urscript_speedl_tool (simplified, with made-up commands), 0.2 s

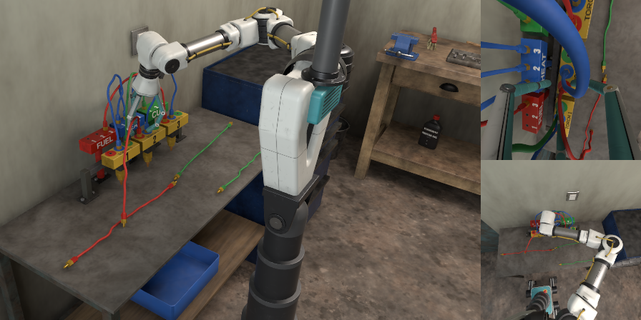R -270 747 1353, -20 97 12, 58 21 -78, 52, tips 0 -31 200, 26 15 199, -31 18 199. Base. Camera 929, 4 53 85, 100 -8 0

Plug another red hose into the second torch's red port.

speedl(in_tool([-0.057, 0.114, -0.162, 0.35, -0.15, -0.12]), a=5)
rq_move(181)
set_thumb([0.000, 0.000, 0.000])
set_index([0.000, 0.000, 0.000])
set_middle([0.017, -0.009, 0.000])
set_base([0.000, 0.000, 0.00])
